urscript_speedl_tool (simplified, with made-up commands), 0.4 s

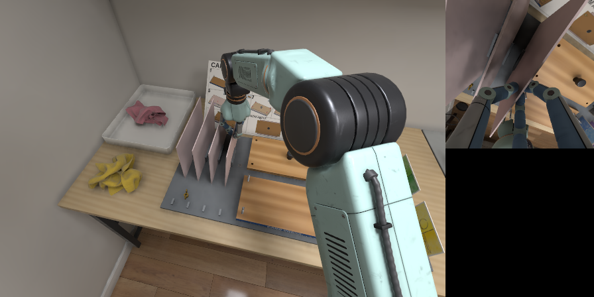R 41 542 495, 1 100 0, 97 -1 -23, 7, tips 0 -11 147, 10 6 147, -10 6 147. Base. Camera 738, 0 79 61, 100 0 0

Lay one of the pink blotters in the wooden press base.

speedl(in_tool([0.000, 0.000, 0.000, 0.00, 0.00, 0.00]), a=5)
rq_move(255)
set_thumb([0.000, 0.015, -0.009])
set_index([-0.020, -0.013, -0.013])
set_middle([0.020, -0.012, -0.014])
set_base([0.000, 0.000, 0.000])
